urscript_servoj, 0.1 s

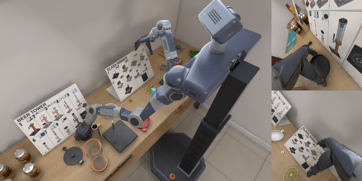R joints -56 63 44 102 -38 -105 -29, 500 -24 406, 0 0 -100, 94 34 0, 96, tips 15 -12 123, 21 106 124, 4 106 125, -13 107 122, -28 104 102. L joints 44 39 -32 37 -17 -57 75, 498 567 18, 0 0 -100, -12 -99 0, 96, tips 15 12 123, 24 -105 124, 6 -106 125, -10 -40 66, -22 -39 60. Torso joints 702. Base. Camera -190 756 1196, 46 -46 -76, -71 -70 0
servoj([-0.9823, 1.0970, 0.7764, 1.7728, -0.6642, -1.8259, -0.5016]) # right
rq_move(0) # right
set_thumb([0.015, -0.012, 0.123]) # right
set_index([0.021, 0.106, 0.124]) # right
set_middle([0.004, 0.106, 0.125]) # right
set_ring([-0.013, 0.107, 0.122]) # right
set_little([-0.028, 0.104, 0.102]) # right
servoj([0.7665, 0.6820, -0.5532, 0.6442, -0.2988, -1.0015, 1.3042]) # left
rq_move(0) # left
set_thumb([0.015, 0.012, 0.123]) # left
set_index([0.024, -0.105, 0.124]) # left
set_middle([0.006, -0.106, 0.125]) # left
set_ring([-0.010, -0.040, 0.066]) # left
set_little([-0.022, -0.039, 0.060]) # left
set_torso([0.702])
set_base([0.000, 0.000, 0.0000])

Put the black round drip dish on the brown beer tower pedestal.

servoj([0.7665, 0.6816, -0.5535, 0.6453, -0.2991, -1.0020, 1.3042]) # left
set_thumb([0.015, 0.010, 0.124]) # left
set_index([0.024, -0.101, 0.125]) # left
set_middle([0.006, -0.104, 0.125]) # left
set_little([-0.021, -0.039, 0.060]) # left
set_base([0.000, 0.000, 0.0001])
